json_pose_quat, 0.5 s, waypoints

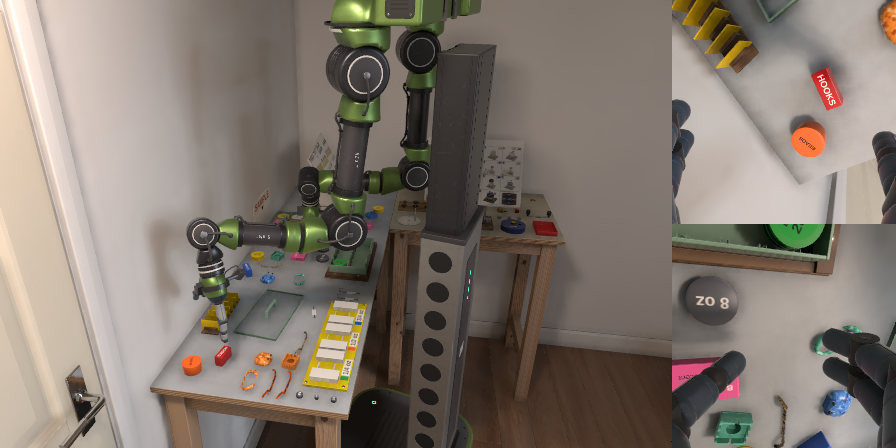R 380 -76 87, -12 24 -96, -41 87 27, 55, tips 0 -37 146, 12 36 147, -12 36 147. L 371 467 143, 30 -16 -94, -82 45 -34, 126, tips 0 75 145, 12 -74 147, -12 -74 147. Base. Camera -384 1289 893, 40 -81 -42, -90 -44 -1
{"right": {"position": [0.380, -0.076, 0.087], "rotation": [0.030, 0.218, -0.967, -0.132], "gripper": 0.055, "thumb": [0.000, -0.037, 0.146], "index": [0.012, 0.036, 0.147], "middle": [-0.012, 0.036, 0.147]}, "left": {"position": [0.371, 0.467, 0.143], "rotation": [0.089, -0.502, 0.847, -0.148], "gripper": 0.126, "thumb": [0.000, 0.075, 0.145], "index": [0.012, -0.074, 0.147], "middle": [-0.012, -0.074, 0.147]}, "base": [0.000, 0.000, 0.000]}

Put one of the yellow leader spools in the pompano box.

{"right": {"position": [0.591, -0.047, 0.076], "rotation": [-0.001, 0.383, -0.924, 0.000], "index": [0.012, 0.035, 0.147], "middle": [-0.012, 0.035, 0.147]}, "left": {"position": [0.370, 0.468, 0.143]}}
